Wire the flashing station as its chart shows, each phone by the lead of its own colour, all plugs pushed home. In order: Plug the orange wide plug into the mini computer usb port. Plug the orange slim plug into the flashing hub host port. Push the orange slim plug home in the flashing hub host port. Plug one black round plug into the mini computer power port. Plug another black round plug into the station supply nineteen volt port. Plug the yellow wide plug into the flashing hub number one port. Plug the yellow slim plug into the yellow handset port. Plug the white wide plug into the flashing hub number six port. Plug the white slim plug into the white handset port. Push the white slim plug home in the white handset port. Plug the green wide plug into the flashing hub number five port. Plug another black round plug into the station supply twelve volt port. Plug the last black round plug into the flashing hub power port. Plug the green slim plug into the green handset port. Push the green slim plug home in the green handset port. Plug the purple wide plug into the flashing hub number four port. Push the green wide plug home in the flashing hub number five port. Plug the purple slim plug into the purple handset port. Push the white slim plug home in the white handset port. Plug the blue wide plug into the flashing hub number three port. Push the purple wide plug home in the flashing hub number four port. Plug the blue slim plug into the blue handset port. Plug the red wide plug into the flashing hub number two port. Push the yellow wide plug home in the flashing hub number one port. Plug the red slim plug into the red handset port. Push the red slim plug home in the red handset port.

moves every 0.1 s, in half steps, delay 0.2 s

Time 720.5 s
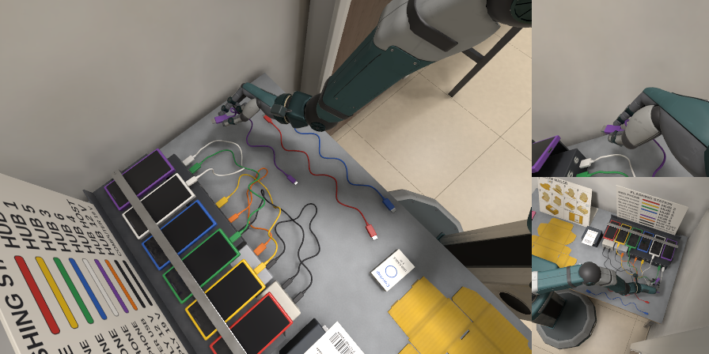C571 R466646332415544470467500594005t513531625i516556627m506545563e556546309

hold
hold
hold
hold
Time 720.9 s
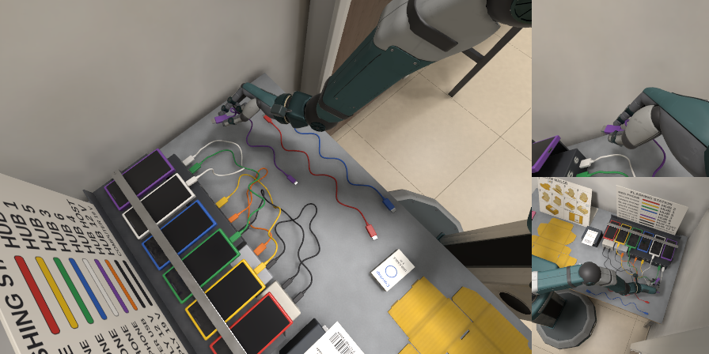C571 R466646332415544470467500594005t513531625i516556627m506545563e556546309

hold
hold
hold
hold
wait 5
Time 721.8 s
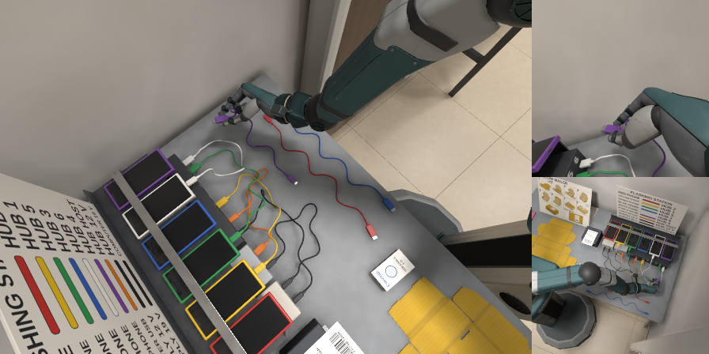C571 R466646332415544470467500594005t513531625i516556627m506545563e556546309

hold
hold
hold
hold
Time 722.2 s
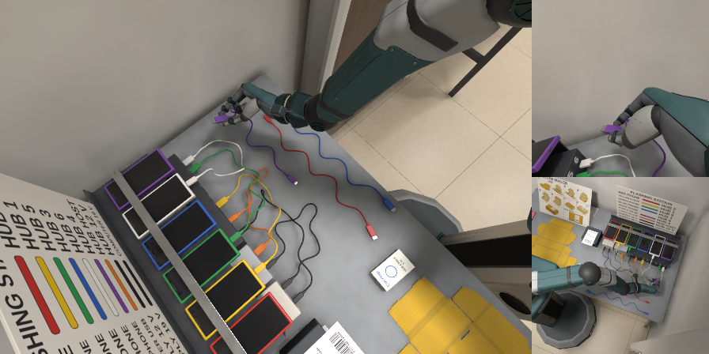C571 R466646332415544470467500594005t513531625i516556627m506545563e556546309

hold
hold
hold
hold
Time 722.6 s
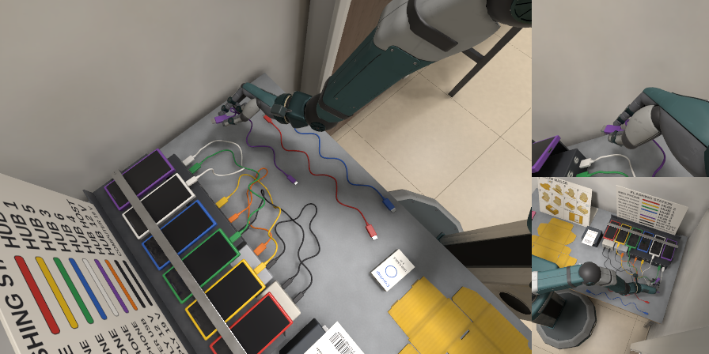C571 R466646332415544470467500594005t513531625i516556627m506545563e556546309

hold
hold
hold
hold
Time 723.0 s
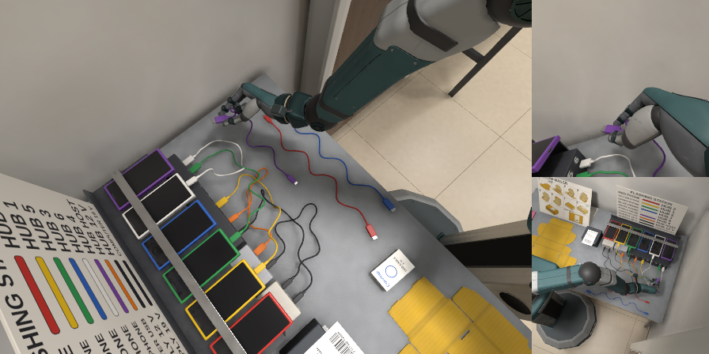C571 R466646332415544470467500594005t513531625i516556627m506545563e556546309

hold
hold
hold
hold
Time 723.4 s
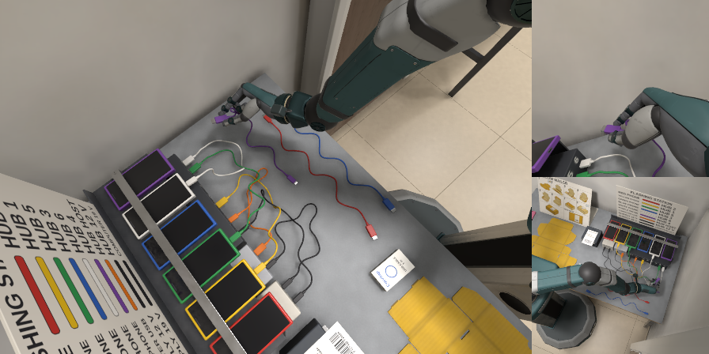C571 R466646332415544470467500594005t513531625i516556627m506545563e556546309

hold
hold
hold
hold
hold
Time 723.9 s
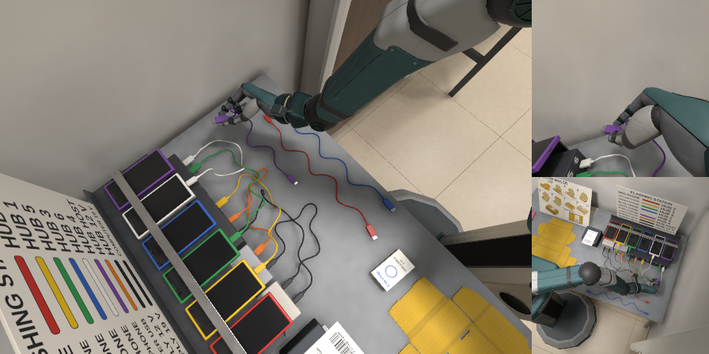C571 R466646332415544470467500594005t513531625i516556627m506545563e556546309

hold
hold
hold
hold
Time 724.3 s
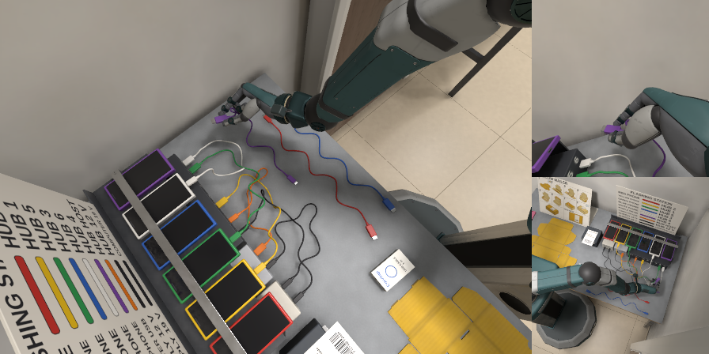C571 R466646332415544470467500594005t513531625i516556627m506545563e556546309

R504500495 B503500500
R509500491 B506500500
R512500489 B509500500
R512502489 B510500500
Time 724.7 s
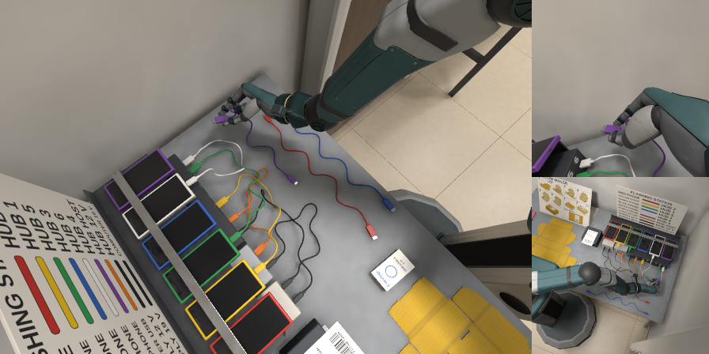C571 R466646332415544470467500594005t513531625i516556627m506545563e556545309

R510500490 B509500500
R505500493
hold
R501498497501500502500
